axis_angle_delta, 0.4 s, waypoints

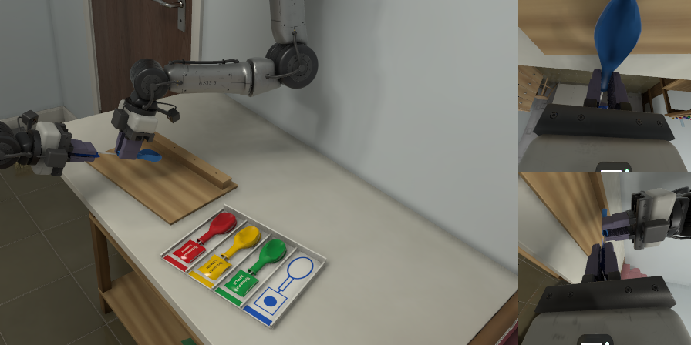R 21 -189 912, 9 94 -34, 3 34 94, 6. L 30 -105 890, -4 -34 -94, 100 -10 0, 15. Base. Camera 861 -503 1470, -59 58 -56, 64 76 11

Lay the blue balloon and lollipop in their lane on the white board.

right position: -0.1 0.0 0.0; gripper: 0.0
left position: 0.0 0.1 0.0; rotation: 0.94 -0.03 0.33 0.1; gripper: 0.0
